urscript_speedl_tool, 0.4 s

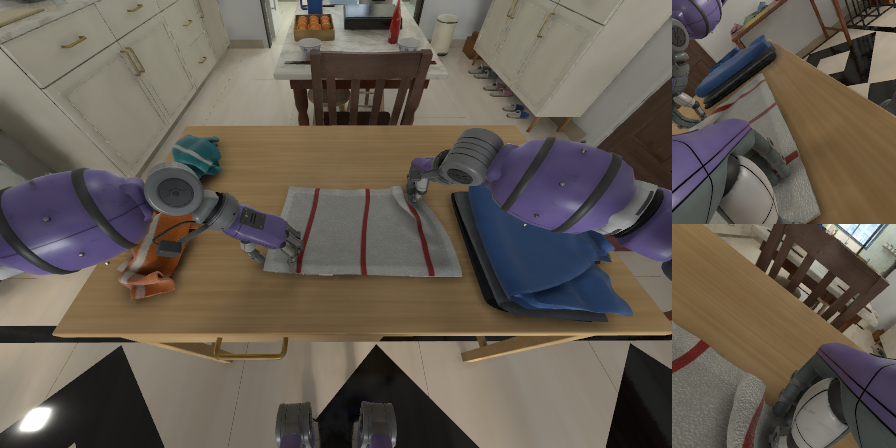R 197 438 407, 1 100 0, -5 0 100, 10, tips 14 34 124, 21 59 125, 4 59 125, -12 60 121. L -127 438 226, 1 100 1, -100 1 -1, 47, tips 15 -16 124, 21 -78 126, 4 -78 125, -13 -78 122. Base. Head 0 54. Camera 1215, 0 81 58, 100 0 0

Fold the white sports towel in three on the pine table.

speedl(in_tool([-0.039, 0.007, 0.000, 0.00, 0.00, 0.00]), a=5) # right
rq_move(227) # right
set_thumb([0.003, 0.001, 0.003]) # right
set_index([0.000, 0.000, 0.000]) # right
set_middle([0.000, 0.000, 0.000]) # right
set_ring([0.000, 0.000, 0.000]) # right
speedl(in_tool([0.001, 0.000, 0.004, 0.00, 0.00, 0.00]), a=5) # left
rq_move(130) # left
set_thumb([0.000, 0.000, 0.000]) # left
set_index([0.000, 0.003, 0.000]) # left
set_middle([0.003, 0.000, 0.002]) # left
set_ring([0.000, 0.000, 0.000]) # left
set_base([0.000, 0.000, 0.000])
set_head([0.00, 0.00])
